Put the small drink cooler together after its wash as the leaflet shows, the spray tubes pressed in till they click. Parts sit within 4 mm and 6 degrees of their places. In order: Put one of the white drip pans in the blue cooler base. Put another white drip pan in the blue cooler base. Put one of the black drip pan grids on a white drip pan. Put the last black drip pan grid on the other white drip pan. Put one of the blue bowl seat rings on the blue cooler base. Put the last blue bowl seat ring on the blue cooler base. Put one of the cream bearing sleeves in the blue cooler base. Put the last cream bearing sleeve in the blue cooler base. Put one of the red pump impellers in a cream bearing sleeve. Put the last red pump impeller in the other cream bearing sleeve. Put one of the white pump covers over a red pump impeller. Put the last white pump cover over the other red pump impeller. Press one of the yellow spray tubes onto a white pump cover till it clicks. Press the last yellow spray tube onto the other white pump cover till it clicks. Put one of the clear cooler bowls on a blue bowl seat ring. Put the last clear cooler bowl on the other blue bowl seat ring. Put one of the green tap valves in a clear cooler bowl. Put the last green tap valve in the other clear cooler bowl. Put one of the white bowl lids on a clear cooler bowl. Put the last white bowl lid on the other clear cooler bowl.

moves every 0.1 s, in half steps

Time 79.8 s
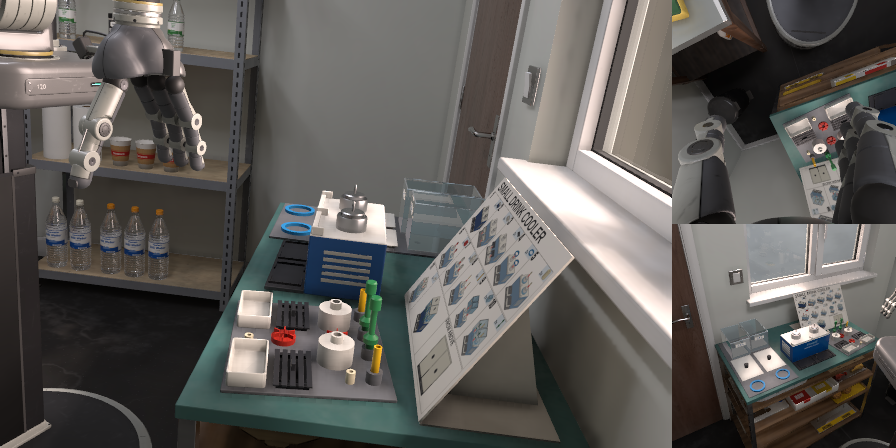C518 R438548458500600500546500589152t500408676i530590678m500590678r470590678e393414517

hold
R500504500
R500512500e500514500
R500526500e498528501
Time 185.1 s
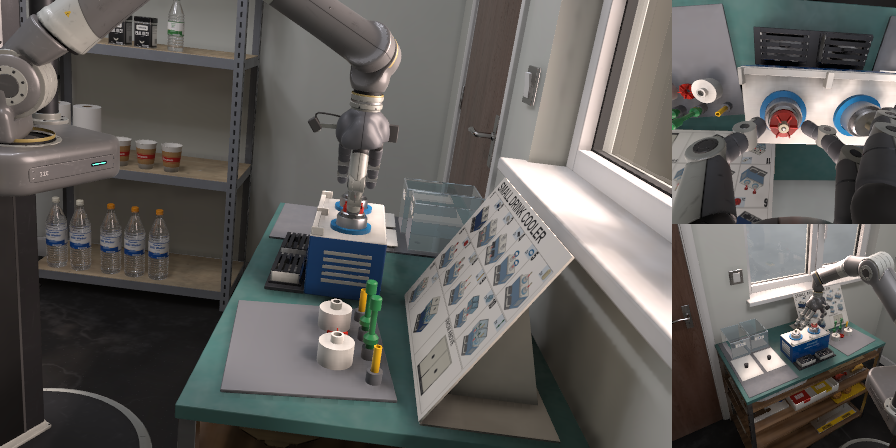C518 R517577543500600503506497600048t500463676i530620661m500534678r470616664e426471554

Ri500505496r500505496
Rr500505496
Rr500505495
R498496500t500501500m500499500
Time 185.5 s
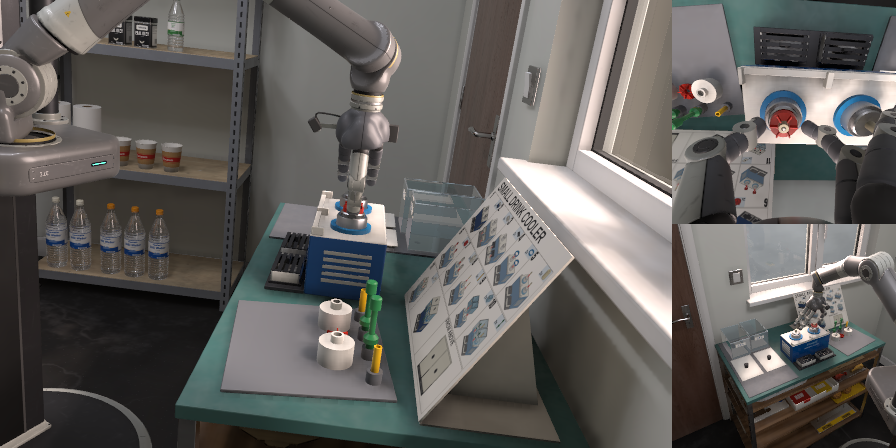C518 R517577543500600503506497600048t500463676i530623659m500534678r470621660e426471554

R495476497500498502500t500504499i500500499m500494499r500502498
R486460490500494502500t500501500i500502498m500499500r500504496
R470468472501484504500t500501500i500504496r500503497
R456490452500474510500i500505496
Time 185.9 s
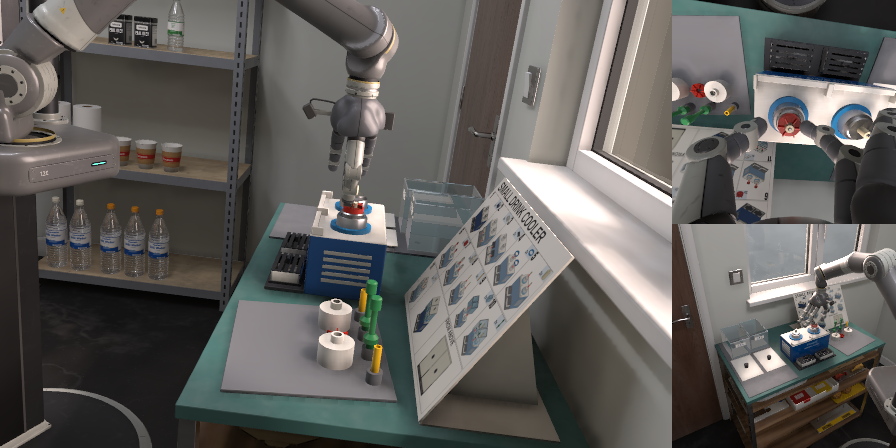C518 R512571538497600503497497600044t500465676i530622660m500532678r470619662e423468552

R454510427498462516500i500505496r500503497
R460520410498450518500i500503497r500503497e517514465
R482524399497446520500r500503497e533532465
R503524396495444521500
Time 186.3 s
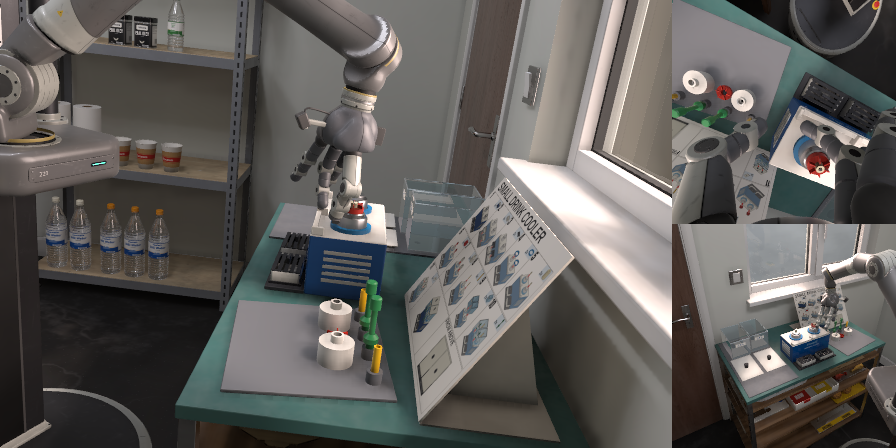C518 R505575518483599497460496592044t500465676i530623659m500533678r470616664e426470544

R522528394491444520500
R529528400490448516500i500503497
R522522427491462512500r500506495e531546464
R513518454492474506500e513526454
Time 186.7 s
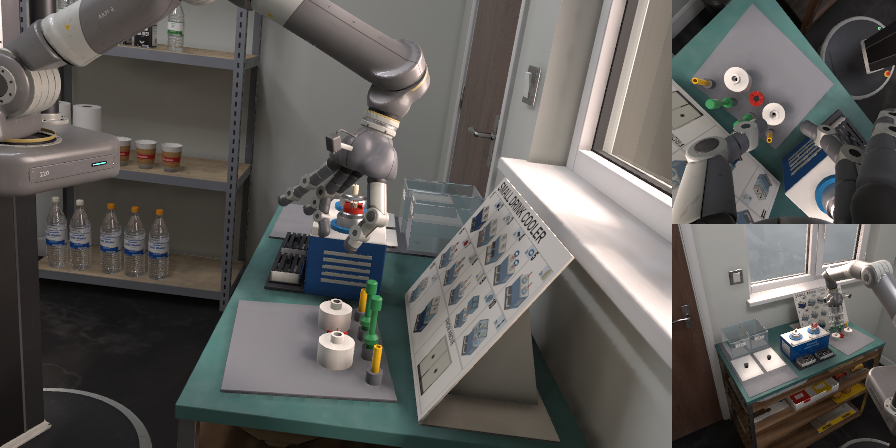C518 R510580499475595484432495573044t500465676i530622659m500533678r470617664e436483535

R511516466493480502500e503516445
R510516467495482503500r500505496e500518440
R510516467495482505500r500505496e500524432
R510516467495484505500r500505496e498528432
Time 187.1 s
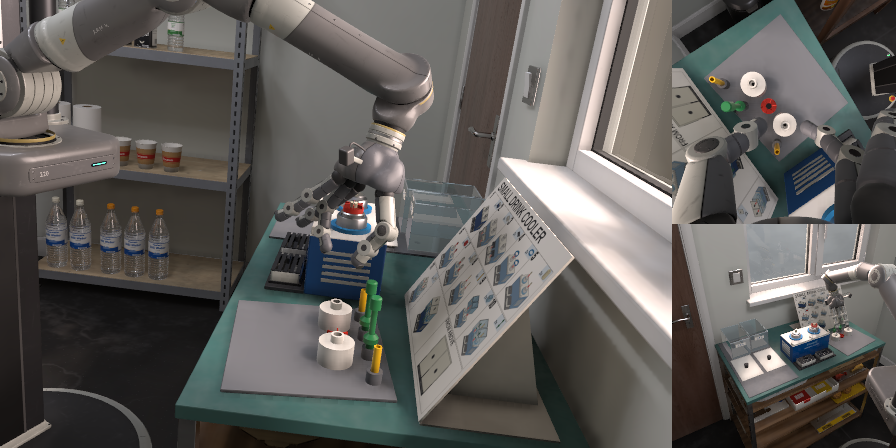C518 R512584491475594476422495562044t500465676i530622659m500533678r470622660e437488522

R507516473496488501500r500504496e497522446
R503518480498490501500e497518462
R502518484498490501500r500503497e497518468
R500520484498490501500e496518466
